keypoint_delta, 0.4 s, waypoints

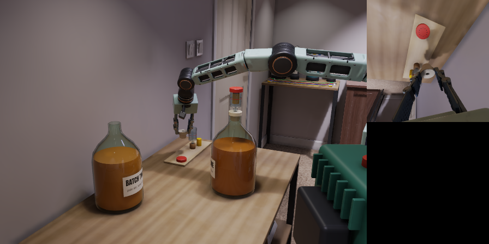R -5 456 1392, -6 87 50, -99 0 -13, 41. Base. Camera 579, 0 29 96, 100 1 0

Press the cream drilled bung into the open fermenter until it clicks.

R505449504489500501510500503 B500500500
